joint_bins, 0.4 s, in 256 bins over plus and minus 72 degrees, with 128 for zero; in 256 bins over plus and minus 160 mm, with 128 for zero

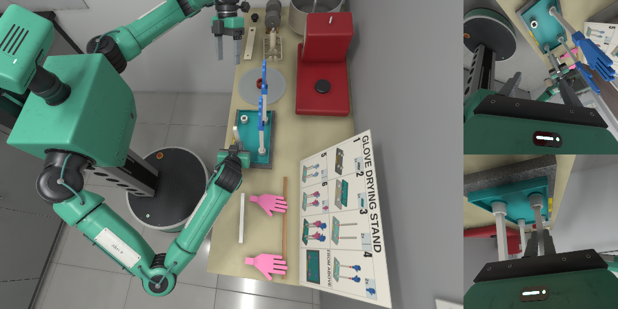R joints 50 36 -54 108 -90 58 147, 553 -9 917, 5 83 -56, -100 6 0, 12. L joints 83 51 -52 104 -64 96 105, 532 203 1144, -5 -55 -83, 72 -60 35, 81. Torso joints 578. Base. Camera 663 -399 1739, -15 39 -91, 99 7 -13

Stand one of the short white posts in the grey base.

127 128 127 127 128 127 126 0 128 128 128 128 128 128 128 188 128 128 128 128
